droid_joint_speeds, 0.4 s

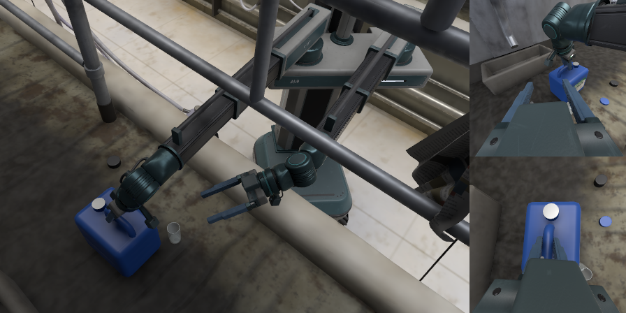R joints 39 204 204 -28 -82 99, 635 -786 205, -19 -44 -88, -72 67 -18, 22. L joints -39 181 181 60 -44 -68, 690 -529 331, 18 -92 -35, -98 -19 -1, 62. Torso joints 628. Camera 1135 -541 1102, -61 9 -79, 7 100 6

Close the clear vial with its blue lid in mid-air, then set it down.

[0.00, 0.002, 0.002, 0.00, 0.00, 0.00, 0.38, 0.00, 0.002, 0.002, -0.01, 0.00, 0.01, 0.23, 0.000]
